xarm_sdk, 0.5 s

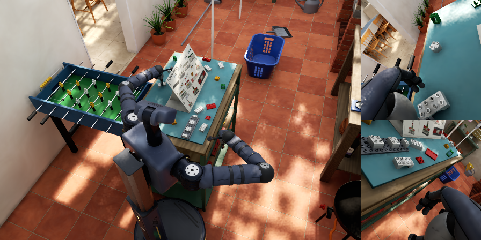R 474 -57 940, 1 1 -100, 65 76 1, 44, tips 15 17 124, 24 77 126, 6 76 125, -10 40 66, -21 39 59. L 584 660 936, 0 0 -100, -51 -86 0, 57, tips 15 -11 124, 23 -83 126, 7 -83 125, -10 -40 66, -21 -39 59. Base. Camera -373 -751 2437, 40 51 -76, 73 -68 -7
right.set_servo_cartesian([473.8, -57.0, 940.1, 179.3, -0.1, 139.5])
right.set_gripper_position(391)
right.move_thumb(14.8, 17.1, 124.4)
right.move_index(23.7, 76.6, 125.8)
right.move_middle(6.1, 76.0, 125.5)
right.move_ring(-9.7, 40.3, 65.7)
right.move_little(-21.5, 38.9, 59.5)
left.set_servo_cartesian([584.2, 660.3, 935.7, -179.8, 0.1, -30.8])
left.set_gripper_position(501)
left.move_thumb(15.0, -11.1, 124.3)
left.move_index(23.4, -82.8, 125.8)
left.move_middle(6.5, -82.5, 125.4)
left.move_ring(-9.7, -40.0, 66.0)
left.move_little(-21.4, -39.0, 59.4)
base.move(0.0, 0.0, 0.0)

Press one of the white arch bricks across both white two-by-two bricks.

right.set_servo_cartesian([473.8, -57.1, 940.3, 179.3, -0.2, 139.5])
right.set_gripper_position(394)
right.move_thumb(14.8, 17.2, 124.4)
right.move_index(23.7, 76.7, 125.8)
right.move_middle(6.1, 75.8, 125.5)
right.move_ring(-9.8, 40.4, 65.8)
right.move_little(-21.3, 38.9, 59.5)
left.set_servo_cartesian([585.2, 657.3, 931.2, -179.7, 0.1, -30.8])
left.set_gripper_position(476)
left.move_thumb(15.1, -15.6, 124.3)
left.move_index(23.4, -78.9, 125.8)
left.move_middle(6.5, -78.0, 125.5)
left.move_ring(-9.7, -40.0, 65.8)
left.move_little(-21.2, -39.1, 58.6)
base.move(0.1, 0.0, 0.0)
